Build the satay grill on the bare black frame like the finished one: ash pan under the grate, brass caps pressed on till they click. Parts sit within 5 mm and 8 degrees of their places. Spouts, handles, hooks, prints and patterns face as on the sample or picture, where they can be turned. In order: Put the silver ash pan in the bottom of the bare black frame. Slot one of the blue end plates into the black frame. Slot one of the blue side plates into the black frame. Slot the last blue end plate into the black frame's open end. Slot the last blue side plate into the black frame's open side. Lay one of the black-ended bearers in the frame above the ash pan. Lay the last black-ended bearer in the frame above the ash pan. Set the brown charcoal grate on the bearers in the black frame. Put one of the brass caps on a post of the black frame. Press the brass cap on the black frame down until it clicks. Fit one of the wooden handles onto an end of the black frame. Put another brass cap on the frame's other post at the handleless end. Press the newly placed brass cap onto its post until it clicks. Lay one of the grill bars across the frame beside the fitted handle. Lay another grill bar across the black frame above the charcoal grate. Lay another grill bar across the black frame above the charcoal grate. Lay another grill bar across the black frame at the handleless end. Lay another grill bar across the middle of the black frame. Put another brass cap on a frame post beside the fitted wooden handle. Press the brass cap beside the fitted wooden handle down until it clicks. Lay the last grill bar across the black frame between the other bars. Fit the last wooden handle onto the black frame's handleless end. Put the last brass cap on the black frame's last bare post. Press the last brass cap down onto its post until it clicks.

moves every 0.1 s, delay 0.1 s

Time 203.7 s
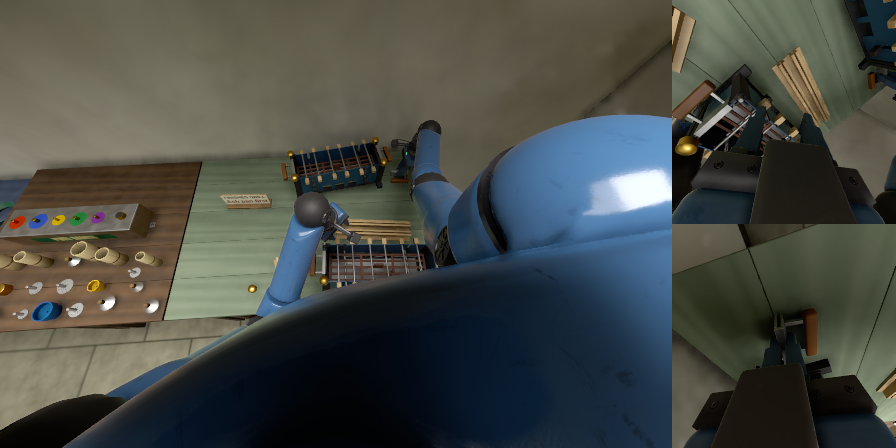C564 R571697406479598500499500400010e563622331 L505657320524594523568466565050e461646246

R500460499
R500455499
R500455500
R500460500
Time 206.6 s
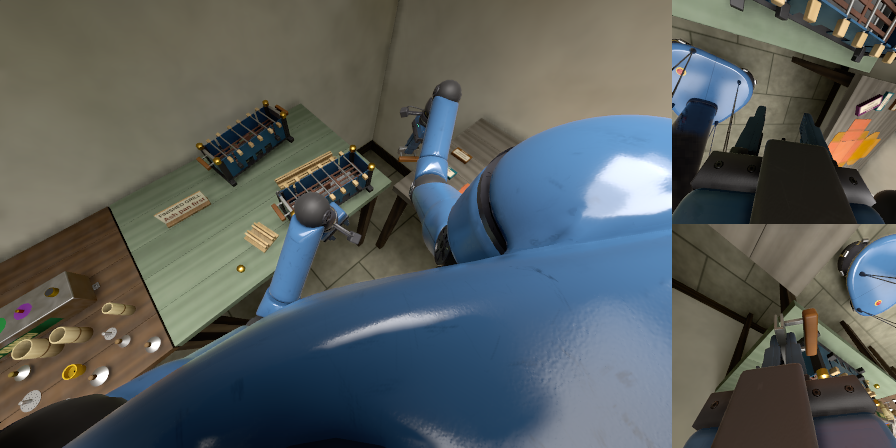C564 R572663406479598500499500400010e564622331 L505657320524594524568466565050e461646247

B489512480
B495506491
hold
hold
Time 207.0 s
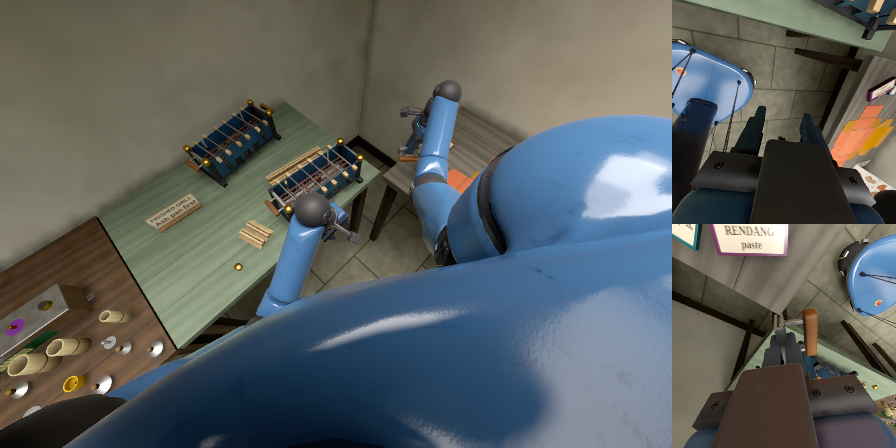C564 R571663406479598500499500400010e563622331 L504657320524594524568466565050e461646247

hold
hold
hold
hold
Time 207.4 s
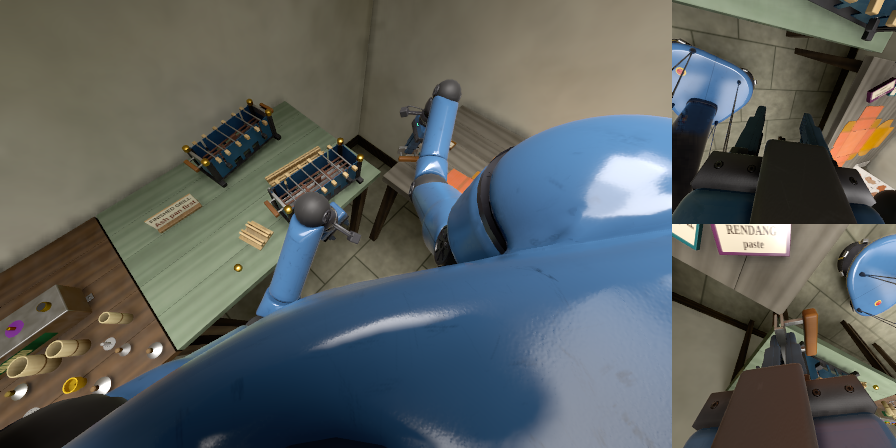C564 R571664406479598500499500400010e563622330 L504657319524594523568466565050e461646245

hold
hold
hold
R497499502500496500500 L490503501499500501500
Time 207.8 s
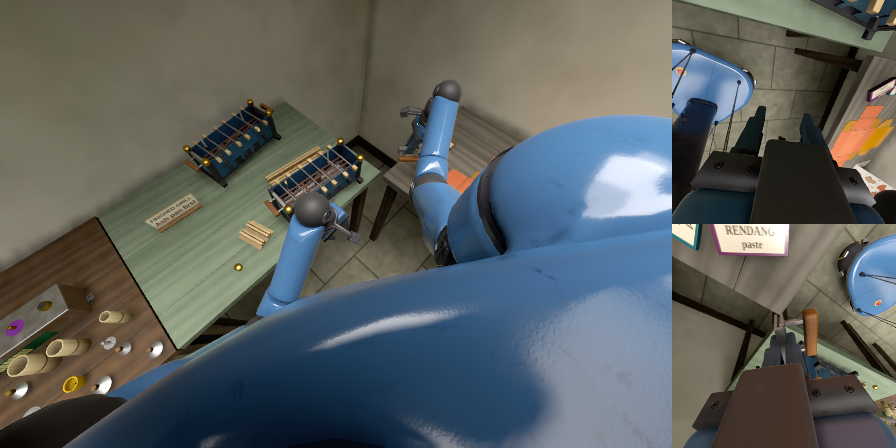C564 R571664406479598500499500400010e563622331 L505657320525594523568466565050e461646246

R493497504500491500500 L478507501498500502500
R489496506500487500500 L465512502498499502500
R486496507500484500500 L455515502497499503500
R485496507500482500500 L451516500497499504500
